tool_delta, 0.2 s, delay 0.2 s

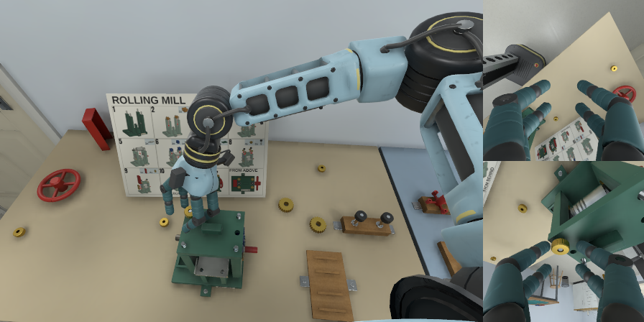R -109 435 213, -30 90 -32, 73 0 -68, 34, tips 18 -25 131, 19 25 131, -19 25 131, -19 -26 131. L -460 355 83, 0 100 0, -72 0 70, 35, tips 18 26 131, 19 -25 131, -19 -26 131, -19 26 131. Base. Camera 1486, 0 78 62, 100 0 0

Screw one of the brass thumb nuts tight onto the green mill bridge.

R497495500501499501501i500501500m500500500r500500500 L500500500500500500501t501501500i500500500m500499500r500501500 B500500500
